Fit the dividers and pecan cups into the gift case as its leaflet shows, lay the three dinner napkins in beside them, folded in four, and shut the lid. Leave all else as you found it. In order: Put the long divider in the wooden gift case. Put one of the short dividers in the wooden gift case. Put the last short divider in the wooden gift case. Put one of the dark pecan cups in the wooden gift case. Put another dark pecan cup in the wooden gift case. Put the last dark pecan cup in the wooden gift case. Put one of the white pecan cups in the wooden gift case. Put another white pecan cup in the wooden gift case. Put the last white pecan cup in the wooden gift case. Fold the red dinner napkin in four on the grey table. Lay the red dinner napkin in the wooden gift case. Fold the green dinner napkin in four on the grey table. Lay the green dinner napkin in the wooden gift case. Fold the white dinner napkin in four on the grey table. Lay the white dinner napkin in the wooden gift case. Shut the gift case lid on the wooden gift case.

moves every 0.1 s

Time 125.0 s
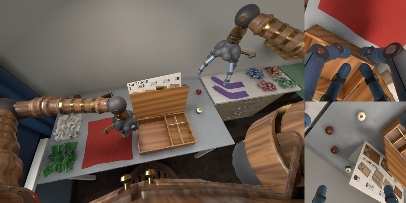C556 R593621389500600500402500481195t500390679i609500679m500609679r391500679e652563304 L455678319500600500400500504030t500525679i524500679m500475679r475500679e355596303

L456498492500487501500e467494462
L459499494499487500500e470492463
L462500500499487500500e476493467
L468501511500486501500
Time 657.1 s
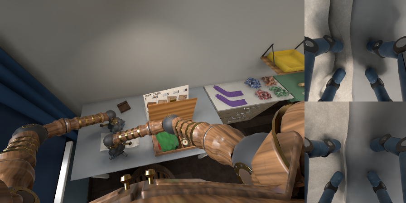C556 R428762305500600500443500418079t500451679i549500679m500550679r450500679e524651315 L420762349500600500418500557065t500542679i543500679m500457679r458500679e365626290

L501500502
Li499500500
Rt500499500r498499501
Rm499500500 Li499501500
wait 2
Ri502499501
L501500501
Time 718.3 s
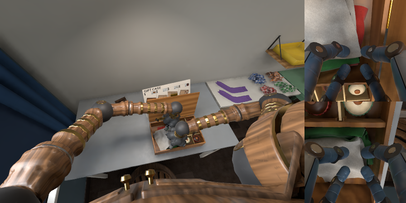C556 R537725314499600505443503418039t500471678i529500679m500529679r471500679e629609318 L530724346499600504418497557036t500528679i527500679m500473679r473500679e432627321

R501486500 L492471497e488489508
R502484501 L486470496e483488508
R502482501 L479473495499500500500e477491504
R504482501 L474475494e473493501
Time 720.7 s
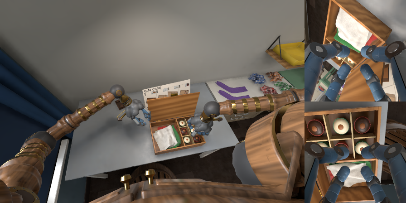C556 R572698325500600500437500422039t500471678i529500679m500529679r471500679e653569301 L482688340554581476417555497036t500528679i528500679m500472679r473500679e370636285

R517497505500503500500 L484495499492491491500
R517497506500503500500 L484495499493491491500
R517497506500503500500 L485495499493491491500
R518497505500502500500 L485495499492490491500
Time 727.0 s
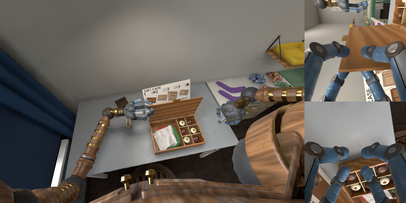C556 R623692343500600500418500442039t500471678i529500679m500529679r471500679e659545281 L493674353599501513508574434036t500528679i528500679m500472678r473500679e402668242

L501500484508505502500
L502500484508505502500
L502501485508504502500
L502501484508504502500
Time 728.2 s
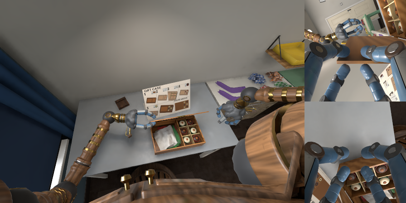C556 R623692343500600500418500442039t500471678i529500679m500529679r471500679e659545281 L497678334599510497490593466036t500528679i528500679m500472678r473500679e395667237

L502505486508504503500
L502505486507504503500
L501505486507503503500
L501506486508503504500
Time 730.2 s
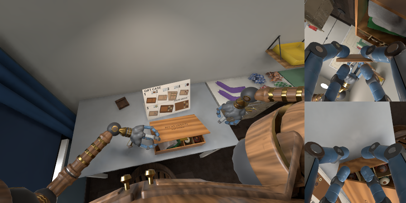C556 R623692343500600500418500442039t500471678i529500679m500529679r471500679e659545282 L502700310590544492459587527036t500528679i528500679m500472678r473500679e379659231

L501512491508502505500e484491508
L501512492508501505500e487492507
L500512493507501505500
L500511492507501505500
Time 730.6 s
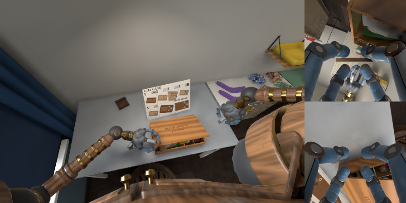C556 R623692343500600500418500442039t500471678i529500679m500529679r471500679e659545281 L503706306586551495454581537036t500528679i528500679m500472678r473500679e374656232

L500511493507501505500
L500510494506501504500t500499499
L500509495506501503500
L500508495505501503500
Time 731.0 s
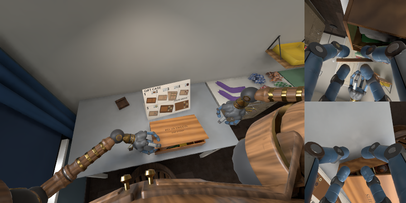C556 R623692343500600500418500442039t500471678i529500679m500529679r471500679e659545282 L503711305583556499450574545036t500528679i528500679m500472678r473500679e372655232

L499506496504500503500
L499504497503500503500
L499504497502500502500
L499502498502500501500
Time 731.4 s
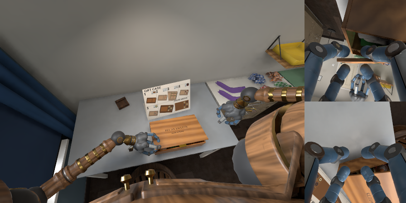C556 R623692343500600500418500442039t500471678i529500679m500529679r471500679e659545282 L503713304581559501448571548036t500528679i528500679m500472678r473500679e371655232

L499501499
hold
hold
Lt500499500
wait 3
L499500498501500501500
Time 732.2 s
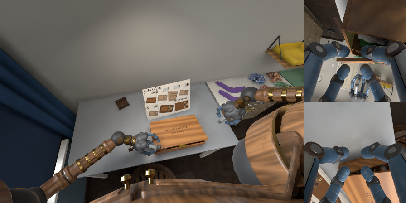C556 R623692343500600500418500442039t500471678i529500679m500529679r471500679e659545282 L503714304580559502447570549036t500528679i528500679m500472678r473500679e371655232

L499501498e503502498
L499502498501500501500
L499502498502501501500
L499502498502501501500
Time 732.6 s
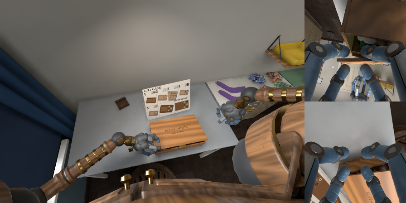C556 R623692343500600500418500442039t500471678i529500679m500529679r471500679e659545282 L503715303580560502447568551036t500528679i528500679m500472678r473500679e372655231

L499503498502500501500
L499503498502500502500
L498503498502500502500
L499503498502500501500
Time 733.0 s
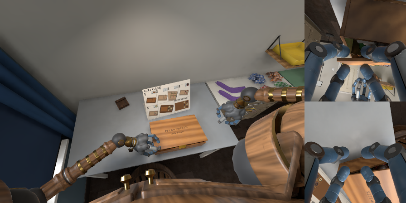C556 R623692343500600500418500442039t500471678i529500679m500529679r471500679e659545282 L503717303578562504445565552036t500528679i528500679m500472678r473500679e371655231

L499503498502500501500
L499502498502500502500
L498502498502500502500
L498502498502500501500t500498499
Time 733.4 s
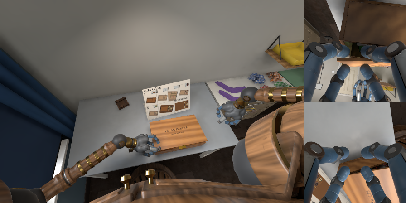C556 R623692343500600500418500442039t500471678i529500679m500529679r471500679e659545282 L502718303577564506444563554036t500528679i528500679m500472678r473500679e371655230

L497501498
L496501498
L496500498
L496500498
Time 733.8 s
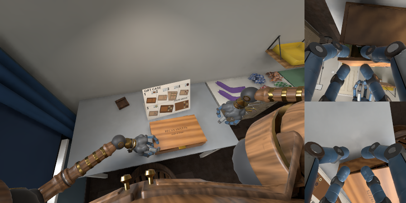C556 R623692343500600500418500442039t500471678i529500679m500529679r471500679e659545282 L501719302577564506444562554036t500527679i528500679m500472678r473500679e370654230

L496500498501500500500
L496500498t500499500
L496501498501500500500
L496501498
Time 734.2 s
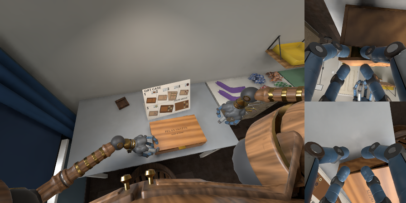C556 R623692343500600500418500442039t500471678i529500679m500529679r471500679e659545282 L500719302577564507444562555035t500526679i528500679m500472678r473500679e369653230

L496502498501500501500
L497502498502500501500t500501500e495497504
L497503498502500500500e492495508
L497503498502500500500t500503501e493495508
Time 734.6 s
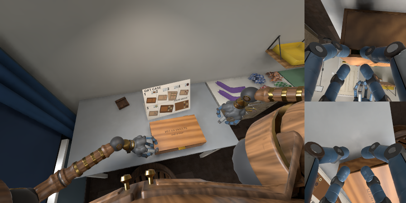C556 R623692343500600500418500442039t500471678i529500679m500529679r471500679e659545282 L498720302576564509443560557034t500526678i528501679m500472678r473500679e367651231

L498503498
L498502498502500500500
L498503497t500503502
L498503498502500500500t500502501
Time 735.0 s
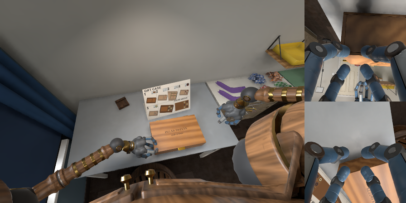C556 R623692343500600500418500442039t500471678i529500679m500529679r471500679e659545282 L498722301576564510443558558037t500528679i527500679m500472678r473500679e365650231

L498502499i499499500
L498502499501500500500t500499499
Li501500500
L499501498i501500500
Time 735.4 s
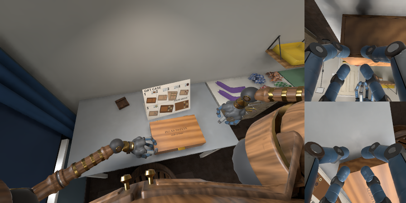C556 R623692343500600500418500442039t500471678i529500679m500529679r471500679e659545282 L497722301576564511443557559036t500528679i527500679m500472678r473500679e365650231

L499500498501500500500
hold
hold
hold
Rt500494501i506500500m500506500r494500500 L498499499t500506500i506500500m500494500r494500499
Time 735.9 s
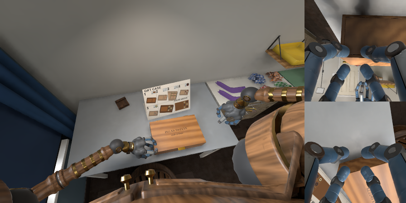C556 R623692343500600500418500442039t500471678i529500679m500529679r471500679e659545282 L497722301576564512443557560036t500528679i528500679m500472678r472500679e365650231

R499498499t500489501i512500500m500511500r488500500 L496499499t500512500i511500500m500489500r488500499
R500497498t500484500i516500500m500516500r484500500 L493498498t500516500i516500500m500484500r484500500
R501497498t500483500i518500500m500518500r482500500 L490497498t500517500i518500500m500482500r482500500
R501497498t500483500i518500500m500518500r482500500 L486496498t500517500i518500500m500482500r482500500
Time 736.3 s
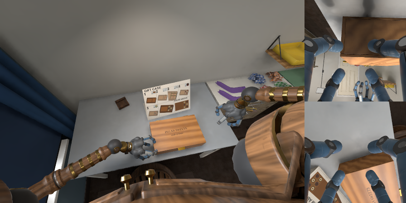C556 R623691343500600500418500442077t500451679i547500679m500548679r452500679e659545281 L494722301576564512443557559074t500548679i546500679m500454678r454500678e362648231

R502497498t500487500i515500500m500515500r485500500 L484495497t500515500i516500500m500484500r483500500e490491497
R502497499 L482495497e489489496
R502496499 L481494497e487488498
R502496498 L480493498e486487499
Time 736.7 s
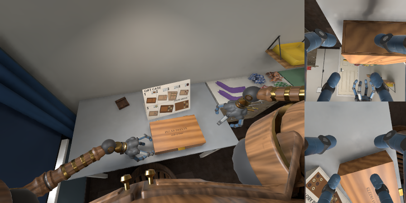C556 R625690343500600500418500442099t500441679i559500679m500559679r440500679e659544281 L486719300576564512443557559099t500560679i559500679m500441678r440500678e357643229

R502496498 L480492499e486487499
R503496498 L481490500e487486500
R503496498 L482489500e488487500
R503496498 L483488501e488487500
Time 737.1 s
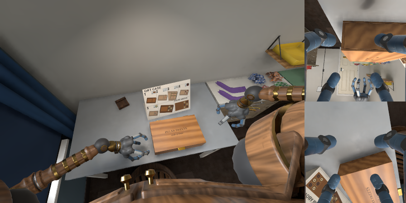C556 R626689342500600500418500442099t500441679i559500679m500560679r440500679e660542279 L478715301576564512443556559099t500560679i559500679m500441678r440500678e351637228

R503496499 L483488501e489487500
R502495499 L484487501e489486500
R502496498 L483487502e489486500
R502496498 L483487502e490487499
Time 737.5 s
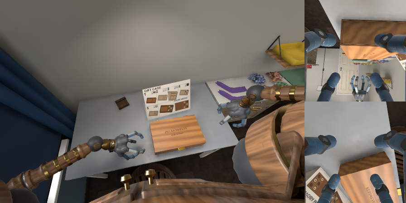C556 R628687342500600500418500442099t500441679i559500679m500560679r440500679e660541278 L471709302576564512443556559099t500560679i559500679m500441678r440500678e345631227

R502496498 L483487502e490487499
R502496498 L483487502e490486499
R502496499 L484487501e492487499
R503496499 L484487501e492487498
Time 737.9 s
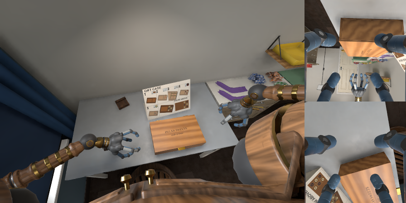C556 R629686342500600500418500442099t500441679i559500679m500560679r440500679e660540277 L464704303576564512443557559099t500560679i559500679m500441678r440500678e341624226

R503496498 L484487502e492487498
R502496498 L484488502e493488498
R502496499 L486489501e494490498
R502497499 L488491501e495491498
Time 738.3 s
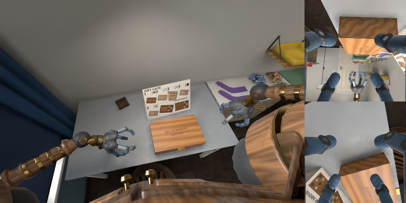C556 R630685342500600500418500442099t500441679i559500679m500560679r440500679e660539277 L457698304576564512443556560099t500560679i559500679m500441678r440500678e337619224

R501497498 L491493500e497494499
L494495499e498496499
R500498499 L496497499e499498500
Le500499501
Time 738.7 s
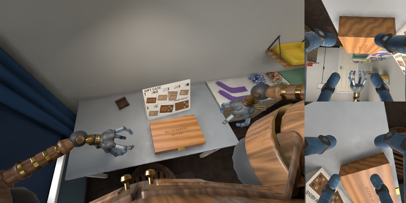C556 R631684342500600500418500442099t500441679i559500679m500560679r440500679e660538276 L455697305576564512443557560099t500560679i559500679m500441678r440500678e336616223

hold
L499500499
hold
L499499499
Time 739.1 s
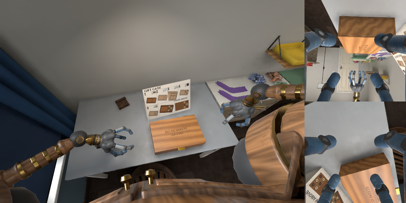C556 R631684342500600500418500442099t500441679i559500679m500560679r440500679e660538276 L455697305576564512443557560099t500560679i559500679m500441678r440500678e336616223

hold
hold
hold
hold
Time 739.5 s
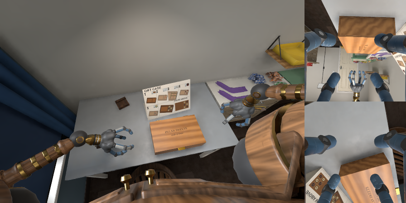C556 R631684342500600500418500442099t500441679i559500679m500560679r440500679e660538276 L455697305576564512443557559099t500560679i559500679m500441678r440500678e336616223

done
